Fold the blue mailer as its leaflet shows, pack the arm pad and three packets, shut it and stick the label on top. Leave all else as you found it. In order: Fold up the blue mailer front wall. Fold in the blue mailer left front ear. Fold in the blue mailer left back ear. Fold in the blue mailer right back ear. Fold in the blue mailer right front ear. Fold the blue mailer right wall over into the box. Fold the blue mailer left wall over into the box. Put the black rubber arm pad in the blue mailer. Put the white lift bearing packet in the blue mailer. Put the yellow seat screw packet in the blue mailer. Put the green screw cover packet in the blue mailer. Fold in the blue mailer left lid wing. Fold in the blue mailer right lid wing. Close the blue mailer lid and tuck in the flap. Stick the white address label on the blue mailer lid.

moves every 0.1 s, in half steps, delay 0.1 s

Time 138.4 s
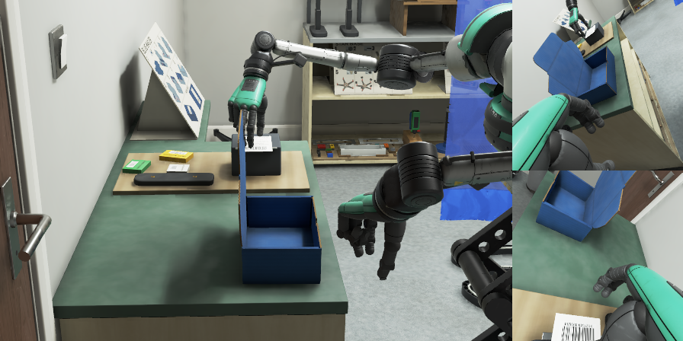C520 R499646685500600500466500406068t515505624i523588625m506588625r490540566l478539559e586610711 L545635505495599513532514406044t514483624i524423625m506424625r490460566l478461560e634581474

B500498502
B502490509
B504477520
B506464531
B508454540
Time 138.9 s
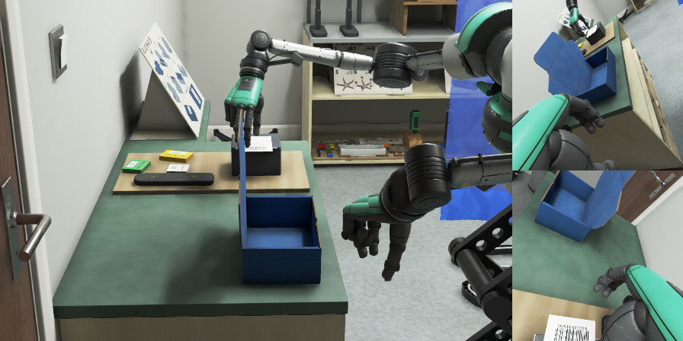C520 R496645684500600501469501405068t515505624i523588625m506588625r490540566l478539559e582610714 L547636506495599514535515407044t514483624i524423625m506424625r490460566l478461560e637581479

B510447547
B510442551
B511441552
B511443551
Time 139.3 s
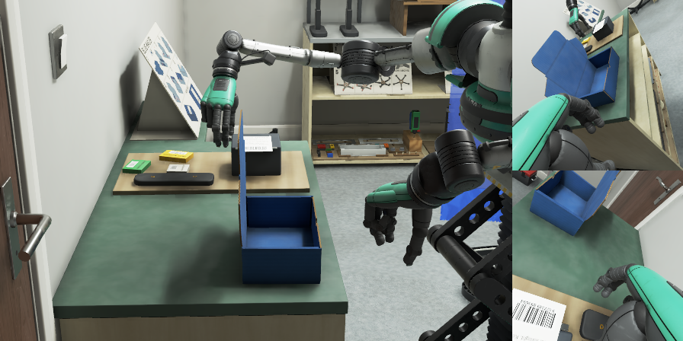C520 R479646686500600500484500401068t515505624i523588625m506588625r490540566l478539559e556611729 L557635518493599512549514414044t514483624i524423625m506424625r490460566l478461560e651581508

B510448546
B508456539
B505467529
B503480518
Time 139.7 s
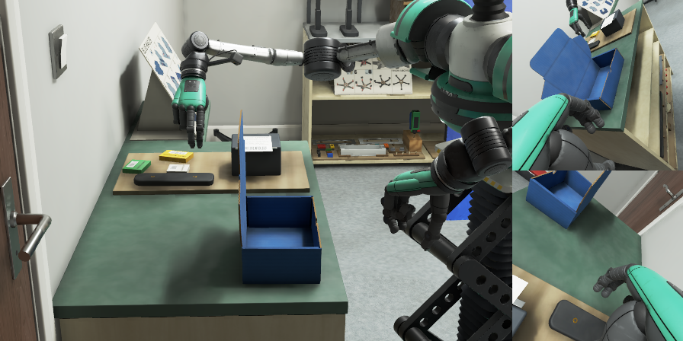C520 R464646685501600500497500400068t515505624i523588625m506588625r490540566l478539559e537610737 L563635529492599511559514421044t514483624i524423625m506424625r490460566l478461560e658581528

hold
hold
hold
hold
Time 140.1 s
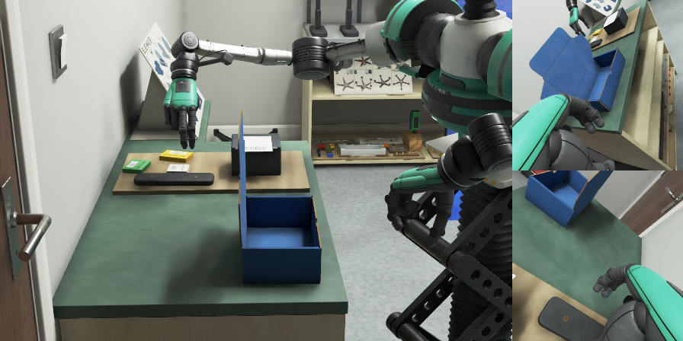C520 R462646684500600500499500400068t515505624i523588625m506588625r490540566l478539559e535610737 L565635530491599511561514422044t514483624i524423625m506424625r490460566l478461560e659581530

hold
hold
hold
hold
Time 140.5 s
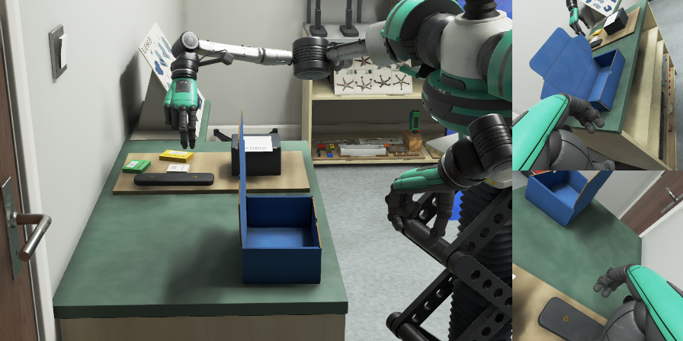C520 R462646685500600500499500400068t515505624i523588625m506588625r490540566l478539559e535611737 L565635530491599511561514422044t514483624i524423625m506424625r490460566l478461560e659581530

R502518499t500499500i500501500m500501500
R503540501
R503556501
R502562499
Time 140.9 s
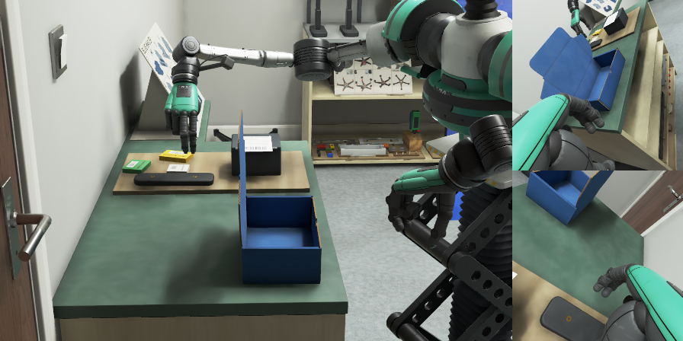C520 R463651684500600500499500400070t515504624i523589625m506589625r490540566l478539559e537613737 L565635530491599511561514422044t514483624i524423625m506424625r490460566l478461560e659581530

R503554497
R504540499
R503522501
hold
